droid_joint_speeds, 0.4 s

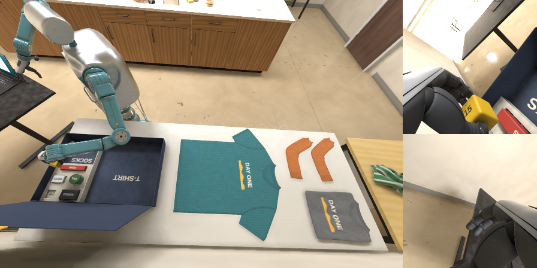R joints 2 111 -18 131 61 -30 49, 399 -368 208, 0 0 -100, 98 20 0, 68, tips 15 5 124, 21 88 126, 4 88 126. L joints 19 51 -5 105 75 -65 -38, 488 329 158, 21 -3 -98, -63 75 -17, 38, tips 15 -19 124, 22 -71 126, 4 -72 125. Torso joints 343. Base. Camera 81 1052 1049, -36 -34 -87, -77 64 6

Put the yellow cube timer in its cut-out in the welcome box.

[0.00, 0.00, 0.00, 0.00, 0.00, 0.00, 0.00, 0.29, 0.000, 0.000, 0.000, 0.000, 0.000, 0.000, 0.000, 0.000, 0.000, 0.00, 0.00, 0.00, 0.00, 0.00, 0.00, 0.00, 0.76, 0.000, 0.000, 0.000, 0.000, 0.000, 0.000, 0.002, -0.002, 0.001, 0.000, 0.001, 0.001, -0.140]
